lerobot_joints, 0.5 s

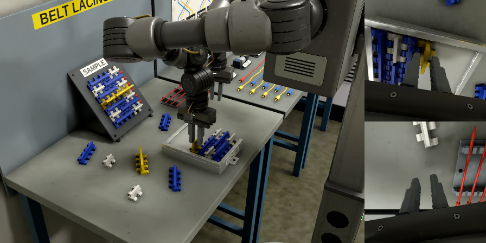R joints 84 17 -122 108 -59 -15 -105, 419 -145 67, 0 0 -100, 97 22 0, 18. L joints 79 16 -120 122 -66 -26 104, 338 141 71, 0 0 -100, 100 0 0, 18. Torso joints 905. Base. Camera -181 1057 815, 44 -71 -54, -85 -53 0
{"right_j1.pos": 83.9, "right_j2.pos": 16.9, "right_j3.pos": -122.2, "right_j4.pos": 107.7, "right_j5.pos": -58.8, "right_j6.pos": -15.2, "right_j7.pos": -104.7, "right_grip.pos": 16, "left_j1.pos": 79.4, "left_j2.pos": 15.8, "left_j3.pos": -120.1, "left_j4.pos": 122.2, "left_j5.pos": -66.3, "left_j6.pos": -26.1, "left_j7.pos": 103.6, "left_grip.pos": 16, "t1.pos": 905.1, "forward.pos": 0.0, "left.pos": 0.0, "turn_left.pos": 0.0}

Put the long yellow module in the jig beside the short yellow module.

{"right_j1.pos": 83.9, "right_j2.pos": 16.8, "right_j3.pos": -122.2, "right_j4.pos": 107.7, "right_j5.pos": -58.9, "right_j6.pos": -15.2, "right_j7.pos": -104.6, "right_grip.pos": 16, "left_j1.pos": 85.3, "left_j2.pos": 25.1, "left_j3.pos": -117.2, "left_j4.pos": 122.2, "left_j5.pos": -66.7, "left_j6.pos": -19.1, "left_j7.pos": 108.5, "left_grip.pos": 16, "t1.pos": 905.0, "forward.pos": 0.0, "left.pos": 0.0, "turn_left.pos": 0.0}
